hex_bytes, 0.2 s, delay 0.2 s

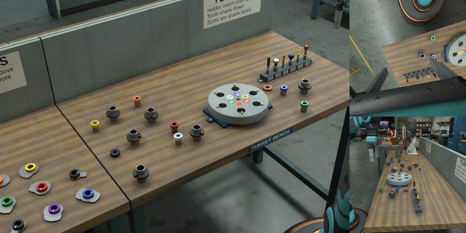R 620 770 1635, 0 100 0, -88 0 -47, 110. Base. Camera 1102, -2 59 81, 100 3 0

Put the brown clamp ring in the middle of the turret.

7AD8588827FE7F4800000800800800
